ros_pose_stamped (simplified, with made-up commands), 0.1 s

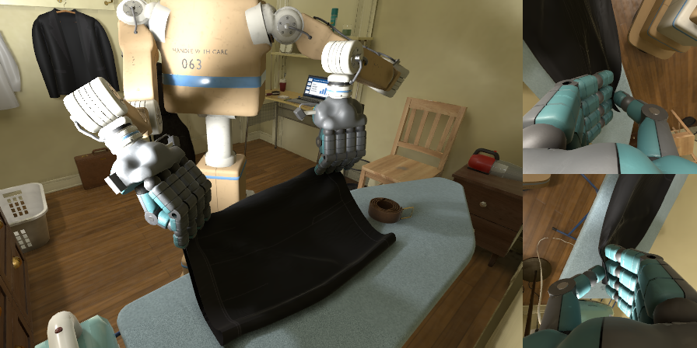R 601 92 1024, 10 57 -82, 19 80 57, 0, tips 0 -22 178, 43 2 182, 14 2 182, -14 2 182, -43 2 182. L 319 395 1043, 3 4 -100, -91 -41 -4, 0, tips 0 20 180, 43 -4 182, 14 -4 182, -14 -4 182, -43 -4 182. Camera 1027 275 1359, -89 -9 -45, -11 99 1
right_pose: {position: {x: 0.6012, y: 0.0916, z: 1.0241}, orientation: {x: 0.107, y: 0.948, z: 0.301, w: 0.020}}
right_gripper: {position: 0.0000}
right_thumb: {thumb_x: 0.0000, thumb_y: -0.0220, thumb_z: 0.1784}
right_index: {index_x: 0.0427, index_y: 0.0023, index_z: 0.1822}
right_middle: {middle_x: 0.0142, middle_y: 0.0023, middle_z: 0.1822}
right_ring: {ring_x: -0.0142, ring_y: 0.0023, ring_z: 0.1822}
right_little: {little_x: -0.0427, little_y: 0.0022, little_z: 0.1822}
left_pose: {position: {x: 0.3191, y: 0.3955, z: 1.0426}, orientation: {x: -0.839, y: 0.543, z: -0.001, w: 0.025}}
left_gripper: {position: 0.0000}
left_thumb: {thumb_x: 0.0000, thumb_y: 0.0196, thumb_z: 0.1802}
left_index: {index_x: 0.0427, index_y: -0.0043, index_z: 0.1825}
left_middle: {middle_x: 0.0142, middle_y: -0.0044, middle_z: 0.1825}
left_ring: {ring_x: -0.0142, ring_y: -0.0044, ring_z: 0.1825}
left_little: {little_x: -0.0427, little_y: -0.0043, little_z: 0.1825}

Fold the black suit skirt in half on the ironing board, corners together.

right_pose: {position: {x: 0.6064, y: 0.0965, z: 1.0581}, orientation: {x: 0.114, y: 0.950, z: 0.289, w: 0.027}}
right_thumb: {thumb_x: 0.0000, thumb_y: -0.0034, thumb_z: 0.1713}
right_index: {index_x: 0.0427, index_y: -0.0051, index_z: 0.1790}
right_middle: {middle_x: 0.0142, middle_y: -0.0051, middle_z: 0.1790}
right_ring: {ring_x: -0.0142, ring_y: -0.0051, ring_z: 0.1790}
right_little: {little_x: -0.0427, little_y: -0.0052, little_z: 0.1790}
left_pose: {position: {x: 0.3234, y: 0.3997, z: 1.0864}, orientation: {x: -0.844, y: 0.536, z: 0.005, w: 0.024}}
left_thumb: {thumb_x: 0.0000, thumb_y: -0.0053, thumb_z: 0.1682}
left_index: {index_x: 0.0427, index_y: 0.0046, index_z: 0.1785}
left_middle: {middle_x: 0.0142, middle_y: 0.0046, middle_z: 0.1785}
left_ring: {ring_x: -0.0142, ring_y: 0.0046, ring_z: 0.1785}
left_little: {little_x: -0.0427, little_y: 0.0037, little_z: 0.1785}
